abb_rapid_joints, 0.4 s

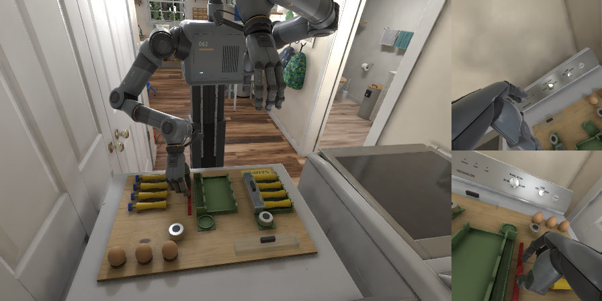R joints -2 43 -35 119 6 -68 80, 481 -200 975, 1 26 -96, 90 -42 -10, 14, tips 17 25 123, 25 67 125, 6 43 75, -13 40 67. L joints 102 42 -70 79 -106 82 -120, 605 -37 1359, 0 0 -100, -100 0 0, 96, tips 17 13 122, 29 -106 123, 6 -107 125, -18 -107 121. Torso joints 852. Base. Camera 1093 -257 1546, -80 25 -55, 27 96 5
T_ROB_R: MoveAbsJ [-2.4,42.7,-35.3,119.3,5.6,-67.8,79.6], vmax, fine, tool0;
T_ROB_R: g_MoveTo 14.0;
T_ROB_R: Set_thumb [16.5,24.9,123.4];
T_ROB_R: Set_index [25.4,67.4,124.7];
T_ROB_R: Set_middle [5.6,43.4,75.1];
T_ROB_R: Set_ring [-13.1,40.2,66.6];
T_ROB_L: MoveAbsJ [102.1,42.0,-70.5,79.2,-105.8,82.4,-120.1], vmax, fine, tool0;
T_ROB_L: g_MoveTo 96.0;
T_ROB_L: Set_thumb [16.8,12.6,122.0];
T_ROB_L: Set_index [29.1,-106.0,123.5];
T_ROB_L: Set_middle [5.6,-106.9,124.6];
T_ROB_L: Set_ring [-18.0,-107.0,121.0];
Set_torso [851.9];
Set_base [0.0,0.0,0.0];

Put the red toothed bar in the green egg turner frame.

T_ROB_R: MoveAbsJ [-6.2,32.7,-29.3,118.4,2.1,-69.6,70.0], vmax, fine, tool0;
T_ROB_R: Set_thumb [16.7,24.7,123.7];
T_ROB_R: Set_index [25.5,68.0,124.7];
T_ROB_R: Set_middle [5.6,43.5,74.4];
T_ROB_R: Set_ring [-13.2,40.2,65.8];
